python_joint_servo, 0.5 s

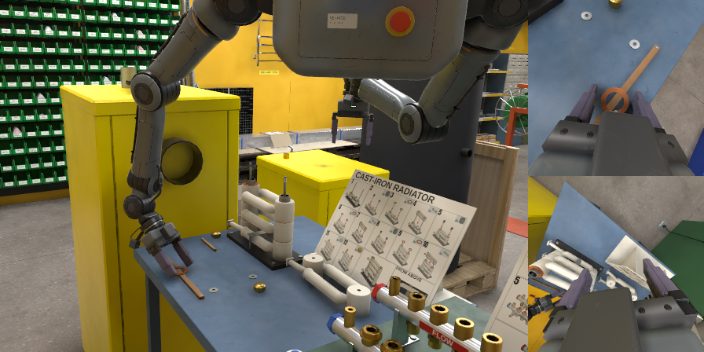R joints 30 -12 -28 79 11 -112 19, 535 6 347, 0 0 -100, 0 -100 0, 94. L joints 33 50 -114 43 -20 55 -10, 195 450 24, -21 -64 -74, -95 31 0, 66. Torso joints 681. Base. Camera -940 15 608, 95 17 -26, 18 -98 3
right.servo_j([0.531, -0.216, -0.482, 1.375, 0.194, -1.946, 0.340])
right.gripper.move(0.094)
left.servo_j([0.569, 0.876, -1.992, 0.750, -0.346, 0.961, -0.167])
left.gripper.move(0.066)
torso.move(0.681)
base.move(0.000, 0.000, 0.000)

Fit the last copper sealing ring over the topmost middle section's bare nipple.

left.servo_j([0.569, 0.875, -1.993, 0.745, -0.346, 0.965, -0.168])
left.gripper.move(0.045)
